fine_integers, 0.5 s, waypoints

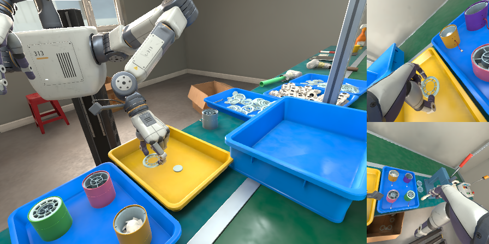R 514 78 310, 0 0 -100, 100 0 0, 96, tips 15 -12 123, 21 106 124, 4 106 125, -13 107 122, -28 104 102. L 523 338 50, 0 0 -100, -81 -59 0, 32, tips 15 -14 112, 15 -79 113, 6 -45 63, -10 -41 57, -22 -41 51. Base. Camera 983 382 398, -88 10 -46, 15 98 -8
51447,7802,31022,-22206,-22216,-2,9600,1494,-1201,12307,2111,10563,12425,395,10632,12533,-1255,10667,12163,-2813,10435,10223,52273,33839,4989,27998,-14230,31,3247,1511,-1433,11172,1514,-7900,11255,625,-4460,6314,-981,-4108,5696,-2174,-4138,5146,0,0,0

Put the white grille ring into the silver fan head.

51476,7784,31005,-22209,-22216,1,9600,1492,-1200,12307,2112,10562,12425,393,10631,12533,-1256,10666,12164,-2814,10434,10224,50708,35589,6049,27980,-14228,-41,1664,1534,-2082,11042,1603,-7253,11124,625,-4418,6339,-1076,-4368,5543,-2149,-4199,5069,11,-19,4
